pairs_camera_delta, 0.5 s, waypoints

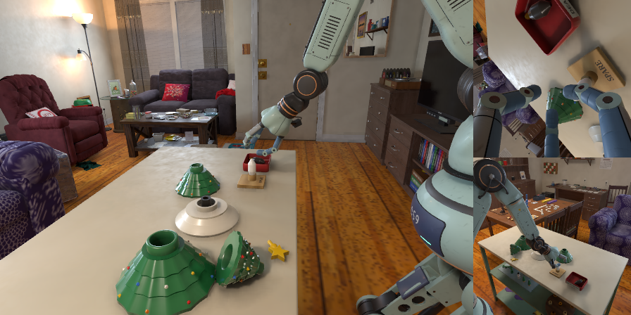R 54 -37 869, -53 60 59, -5 68 -73, 33, tips 0 -25 147, 21 12 146, -21 12 147. Base. Camera 1176, -3 -94 -34

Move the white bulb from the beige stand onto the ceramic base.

position x=-7 y=+7 z=-48 rotation rx=+11.4 ry=-18.6 rz=-13.4 grip=+1 thumb thumb_x=+0 thumb_y=+0 thumb_z=+0 index index_x=-1 index_y=+0 index_z=+0 middle middle_x=-1 middle_y=+0 middle_z=+0
